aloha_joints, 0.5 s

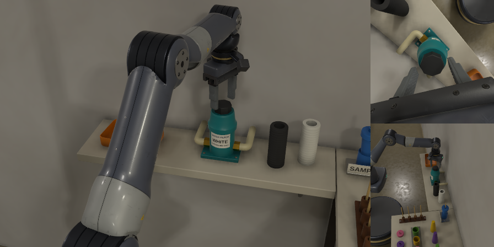R joints -2 48 44 0 88 108, 647 24 180, 1 0 -100, -96 27 -1, 62. Torso joints 470. Camera -332 -392 789, 74 40 -54, 46 -89 -3
[-0.039, 0.832, 0.763, 0.003, 1.538, 1.882, 0.56, 0.470]

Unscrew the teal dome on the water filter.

[-0.037, 0.841, 0.798, 0.003, 1.493, 1.881, 0.56, 0.470]
